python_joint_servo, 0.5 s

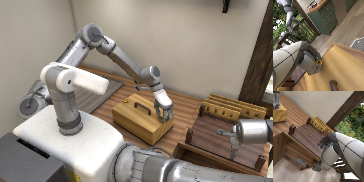R joints 42 122 -56 122 -82 31 -162, 447 -442 176, 0 0 -100, 100 9 0, 70, tips 12 8 134, 25 94 136, 6 94 135, -11 94 131. L joints 117 29 -131 95 11 35 74, 528 -95 126, 0 0 -100, 39 92 0, 18, tips 16 -33 134, 25 -68 135, 5 -68 135, -11 -64 132. Torso joints 643. Base. Camera -244 -403 866, 71 42 -57, 50 -87 -2
right.servo_j([0.735, 2.123, -0.983, 2.135, -1.432, 0.548, -2.834])
right.gripper.move(0.070)
right.move_thumb(0.012, 0.008, 0.134)
right.move_index(0.025, 0.094, 0.136)
right.move_middle(0.006, 0.094, 0.135)
right.move_ring(-0.011, 0.094, 0.131)
left.servo_j([2.050, 0.504, -2.290, 1.652, 0.193, 0.614, 1.292])
left.gripper.move(0.018)
left.move_thumb(0.016, -0.033, 0.134)
left.move_index(0.025, -0.068, 0.135)
left.move_middle(0.005, -0.068, 0.135)
left.move_ring(-0.011, -0.064, 0.132)
torso.move(0.643)
base.move(0.000, 0.000, 0.000)

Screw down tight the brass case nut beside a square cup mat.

right.servo_j([0.735, 2.124, -0.984, 2.135, -1.430, 0.547, -2.836])
right.move_thumb(0.011, 0.007, 0.134)
right.move_middle(0.006, 0.093, 0.135)
left.servo_j([2.041, 0.473, -2.288, 1.581, 0.157, 0.732, 1.229])
left.gripper.move(0.003)
left.move_thumb(0.018, -0.072, 0.116)
left.move_index(0.022, -0.046, 0.126)
left.move_middle(0.006, -0.056, 0.130)
